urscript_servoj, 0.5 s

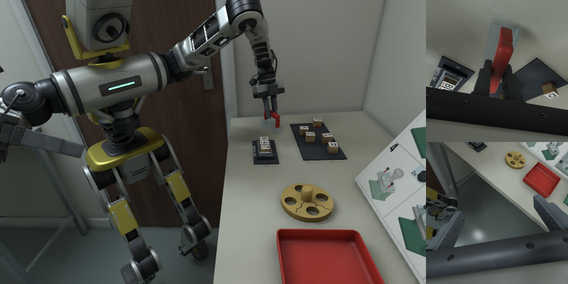R joints 44 54 -5 121 -69 92 -46, 370 -183 270, 19 77 -61, 93 6 36, 110. L joints 122 13 109 122 84 66 31, 237 491 64, 27 -9 -96, 33 94 0, 17. Torso joints 336. Camera 802 -188 452, -72 49 -49, 61 78 -11
servoj([0.7696, 0.9449, -0.0883, 2.1093, -1.2083, 1.5983, -0.8060]) # right
rq_move(0) # right
servoj([2.1273, 0.2274, 1.9088, 2.1321, 1.4670, 1.1574, 0.5412]) # left
rq_move(214) # left
set_torso([0.336])

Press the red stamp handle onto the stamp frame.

servoj([0.7698, 0.9443, -0.0891, 2.1081, -1.2088, 1.5985, -0.8068]) # right
servoj([2.1894, 0.0830, 1.8405, 2.1619, 1.3474, 1.2346, 0.5777]) # left
rq_move(255) # left
